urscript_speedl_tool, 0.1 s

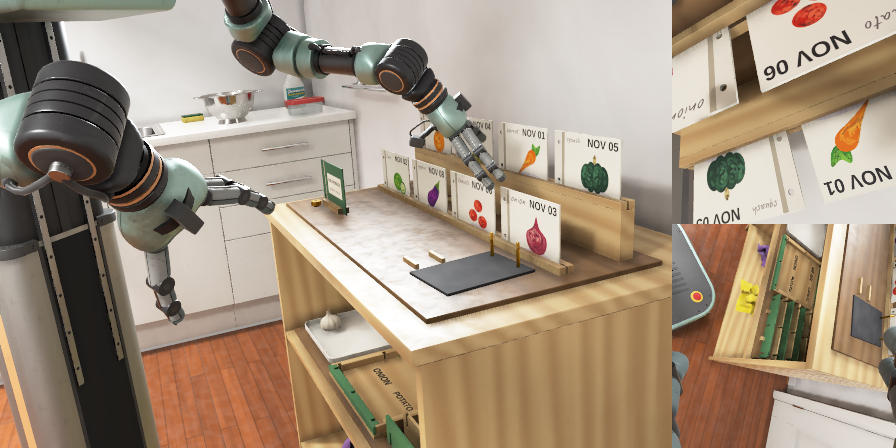R -148 202 620, 22 70 68, 62 -64 45, 126, tips 0 -75 146, 12 74 147, -12 74 147. L 255 225 1098, 64 76 13, 11 -25 96, 126, tips 0 90 136, 12 -89 137, -12 -89 137. Base. Camera 390, -3 28 96, 100 10 0

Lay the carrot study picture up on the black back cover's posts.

speedl(in_tool([0.000, 0.000, 0.000, 0.00, 0.00, 0.00]), a=5) # right
rq_move(0) # right
set_thumb([0.000, 0.000, 0.000]) # right
set_index([0.000, 0.000, 0.000]) # right
set_middle([0.000, 0.000, 0.000]) # right
speedl(in_tool([-0.090, 0.183, 0.093, -0.41, -0.82, -0.87]), a=5) # left
rq_move(0) # left
set_thumb([0.000, 0.000, 0.000]) # left
set_index([0.000, 0.000, 0.000]) # left
set_middle([0.000, 0.000, 0.000]) # left
set_base([0.000, 0.000, 0.00])
